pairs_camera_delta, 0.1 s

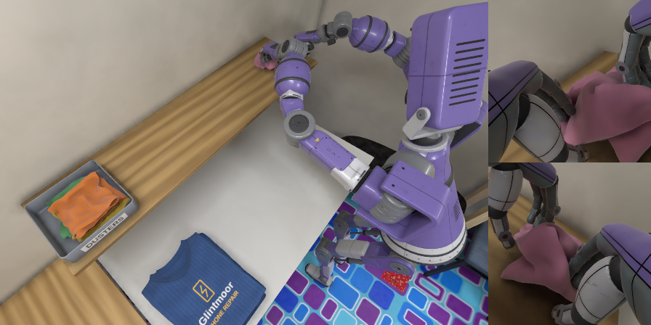R 214 -450 1106, -29 54 79, -85 -53 5, 32, tips 15 23 125, 21 70 126, 4 71 125, -13 71 121. L 119 -416 1078, -3 28 96, 53 82 -22, 40, tips 15 -19 125, 21 -74 126, 4 -75 125, -13 -75 122. Base. Camera 1826, 0 -56 -83

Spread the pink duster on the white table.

R: position x=+0 y=+0 z=+0 grip=-2 thumb thumb_x=+0 thumb_y=+3 thumb_z=+0 index index_x=+0 index_y=-3 index_z=+0 middle middle_x=+0 middle_y=-3 middle_z=+0 ring ring_x=+0 ring_y=-2 ring_z=+0 | L: position x=+0 y=+0 z=+0 grip=-2 thumb thumb_x=+0 thumb_y=-3 thumb_z=+0 index index_x=+0 index_y=+2 index_z=+0 middle middle_x=+0 middle_y=+2 middle_z=+0 ring ring_x=+0 ring_y=+2 ring_z=+0
